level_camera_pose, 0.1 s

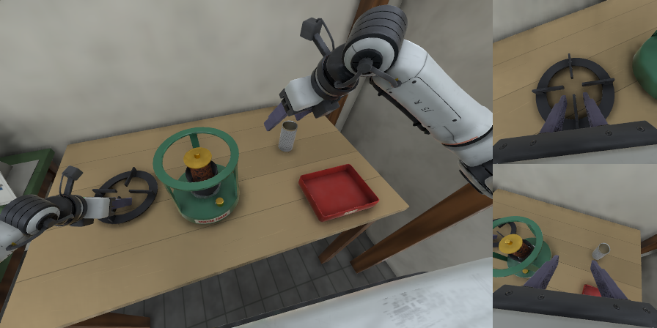R 95 311 406, -26 83 49, 89 0 46, 80. L -404 563 315, 1 82 57, 100 0 -2, 41. Base. Head -13 50. Camera 585, 0 77 64, 100 0 0
R524578352474583549589500546080 L399641329501582557600500498041 B500500500 E500500

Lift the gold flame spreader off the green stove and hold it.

L399641329501582557600500498042 E501500
